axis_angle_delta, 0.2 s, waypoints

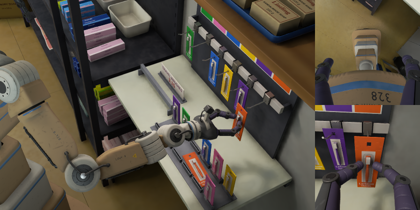R 363 -797 227, 78 -60 -19, -61 -79 0, 15, tips 0 -15 146, 0 16 147. L 283 -26 437, 0 0 -100, 0 -100 0, 126, tips 0 75 146, 0 -74 147. Base. Camera -442 -917 1124, 61 30 -73, 45 -89 1

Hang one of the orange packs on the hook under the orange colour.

right position: 0.8 -0.6 0.2; rotation: 0.39 0.73 -0.56 0.4; gripper: 0.0; thumb: 0.0 0.5 -0.2; index: 0.0 -0.6 -0.2
left position: 0.0 0.0 0.0
base: 0.0 0.0 0.0
